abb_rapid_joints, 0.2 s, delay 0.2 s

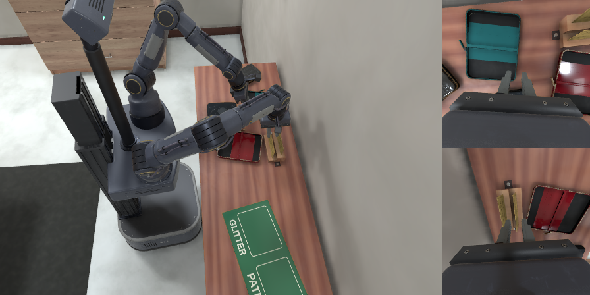R joints 3 41 27 73 -39 76 -53, 563 -155 118, 5 -1 -100, -99 12 -5, 22. L joints -27 34 -7 101 -27 35 21, 515 56 66, 33 -11 -94, -31 -95 0, 22. Torso joints 464. Base. Camera 193 -875 1210, 12 53 -84, 98 -20 1
T_ROB_R: MoveAbsJ [3.4,40.8,26.8,73.3,-38.9,76.5,-53.5], vmax, fine, tool0;
T_ROB_R: g_MoveTo 22.3;
T_ROB_L: MoveAbsJ [-27.4,33.5,-7.4,101.2,-26.8,34.9,20.8], vmax, fine, tool0;
T_ROB_L: g_MoveTo 22.1;
Set_torso [463.9];
Set_base [0.0,0.0,0.0];

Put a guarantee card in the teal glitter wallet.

T_ROB_R: MoveAbsJ [4.4,43.1,25.5,76.6,-40.3,71.1,-52.0], vmax, fine, tool0;
T_ROB_L: MoveAbsJ [-26.7,36.9,-8.5,102.6,-27.9,29.8,21.5], vmax, fine, tool0;
Set_base [-0.1,0.0,0.0];
